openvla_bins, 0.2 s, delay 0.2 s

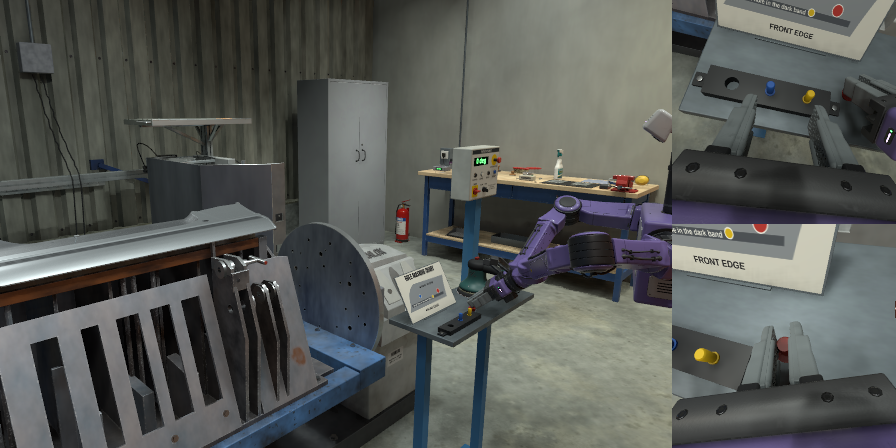R 493 281 1794, -70 58 41, 36 -21 91, 15. L 481 253 1637, -55 54 63, 67 -17 73, 55. Base. Camera 710, 0 -97 -22

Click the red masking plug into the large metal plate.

130 102 123 128 131 128 0 128 128 128 128 128 128 149 128 128 128
